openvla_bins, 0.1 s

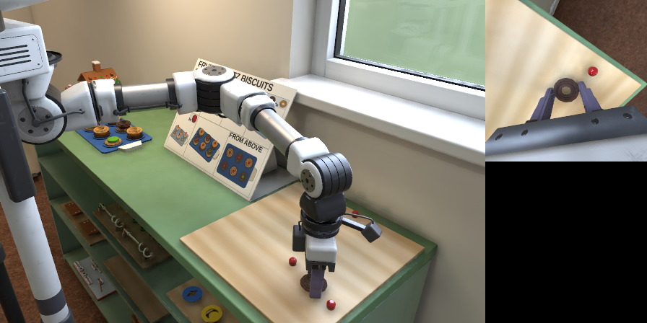R 133 219 740, 1 88 47, -10 47 -88, 46. Camera 560, 0 -89 -46

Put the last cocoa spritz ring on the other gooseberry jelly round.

126 120 126 127 127 128 101
